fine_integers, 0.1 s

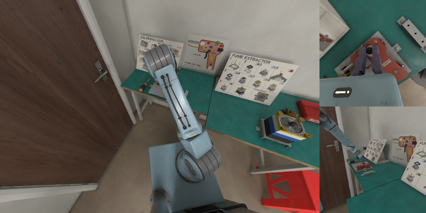R 655 -37 86, 34 -62 -71, -88 -47 0, 15. Head -9 55. Camera 11 174 688, 57 -9 -82, -15 -99 0
65492,-3692,8587,22196,-13286,9253,1460,-1488,9600

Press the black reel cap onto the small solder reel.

65491,-3692,8286,22193,-13288,9255,0,-1496,9600
